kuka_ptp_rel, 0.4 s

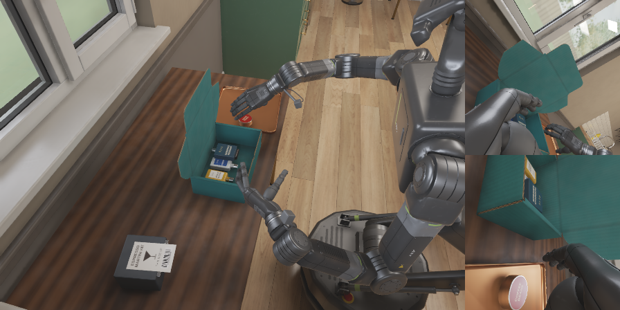R joints 57 48 -49 112 37 -62 -9, 584 -209 793, 47 -30 -83, 61 79 6, 96, tips 15 -12 123, 21 106 124, 4 106 125, -13 107 121, -28 103 103. L joints 13 12 20 117 93 -68 40, 459 173 907, 1 -99 13, -100 0 3, 96, tips 15 12 123, 21 -106 124, 4 -106 125, -13 -107 122, -28 -104 102. Torso joints 171. Base. Camera 387 760 1590, 18 -66 -73, -97 -25 -2

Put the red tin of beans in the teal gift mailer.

R: PTP_REL {A1 -0.35, A2 0.12, A3 0.06, A4 0.25, A5 -0.56, A6 -0.03, A7 0.61}
